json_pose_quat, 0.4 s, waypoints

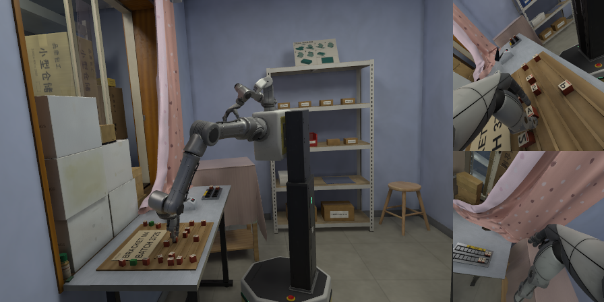R 407 -240 484, 0 0 -100, 100 0 0, 104, tips 9 -10 133, 25 112 135, 7 113 135, -11 113 131. L 318 671 34, 0 0 -100, -34 94 0, 16, tips 15 -28 134, 16 -73 135, 7 -47 80, -11 -43 71. Base. Camera -474 1725 598, 43 -89 -14, -90 -42 -7
{"right": {"position": [0.407, -0.240, 0.484], "rotation": [0.000, -0.707, -0.707, 0.001], "gripper": 0.104, "thumb": [0.009, -0.010, 0.133], "index": [0.025, 0.112, 0.135], "middle": [0.007, 0.113, 0.135], "ring": [-0.011, 0.113, 0.131]}, "left": {"position": [0.318, 0.671, 0.034], "rotation": [0.002, 0.172, -0.985, 0.002], "gripper": 0.016, "thumb": [0.015, -0.028, 0.134], "index": [0.016, -0.073, 0.135], "middle": [0.007, -0.047, 0.080], "ring": [-0.011, -0.043, 0.071]}, "base": [0.000, 0.000, 0.000]}

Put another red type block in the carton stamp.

{"right": {"position": [0.407, -0.239, 0.484], "rotation": [0.001, -0.707, -0.707, 0.001]}, "left": {"position": [0.318, 0.672, 0.035], "gripper": 0.008, "thumb": [0.016, -0.034, 0.134], "index": [0.016, -0.068, 0.135], "middle": [0.006, -0.047, 0.079]}}
